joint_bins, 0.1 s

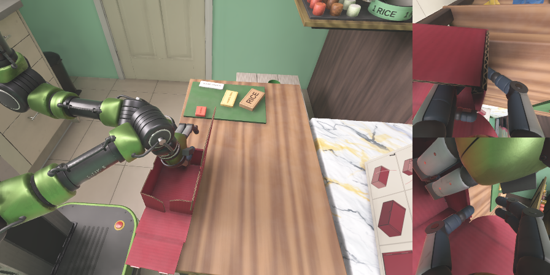R joints -37 14 85 0 -83 -42, 518 192 104, 27 75 -60, -2 63 78, 37, tips 0 -21 142, 12 33 147, -12 33 147. L joints -11 -12 105 -35 -74 -73, 482 189 24, 40 -19 -89, 16 98 -13, 4, tips 0 12 145, 12 -9 146, -12 -9 146. Torso joints 606. Base. Camera 599 -277 663, -5 66 -75, 100 7 -1

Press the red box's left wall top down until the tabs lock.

128 128 128 128 128 128 141 128 126 128 128 128 128 128 128 128 128 128 128 128 128 128 0 128 128 128 128 128 128 128 128 128 128 128 128 128
